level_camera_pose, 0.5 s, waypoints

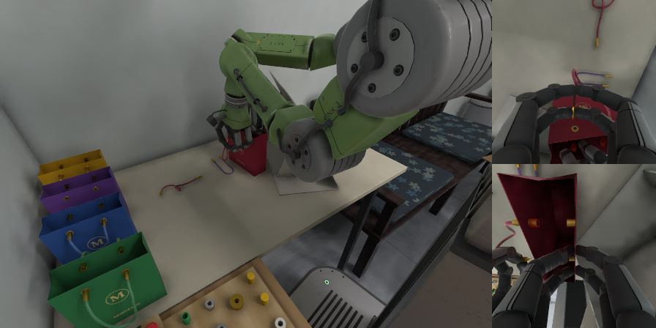R 33 369 685, 20 95 -23, 75 1 66, 0, tips 18 -5 146, 18 7 146, -18 7 146, -18 -6 146. L -47 384 614, -12 99 13, -65 -17 74, 0, tips 19 9 131, 18 -4 132, -18 -9 131, -18 9 130. Base. Camera 509, -1 59 81, 100 2 0
R508592421520595477575501566000t500500500i500500500m500500500r500500500 L488596403488599513435483574000t500500500i500500500m500500500r500500500 B500500500

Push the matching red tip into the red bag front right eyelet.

Rt500516492i500477486m500480489r500518490 L491596407489598513437483576000t500478480i500533467m500533469r500467470
